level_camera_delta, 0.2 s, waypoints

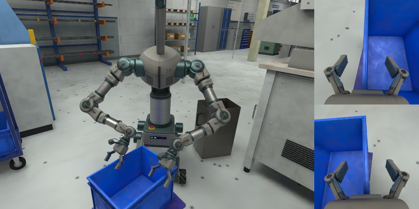R -257 764 859, -47 70 -53, -73 3 69, 96. L 13 755 729, -47 70 -54, -73 4 68, 96. Base. Camera 1135, 1 40 92, 100 -2 0

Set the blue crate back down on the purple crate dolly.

R516466518500500501500 L515467517 B500500500
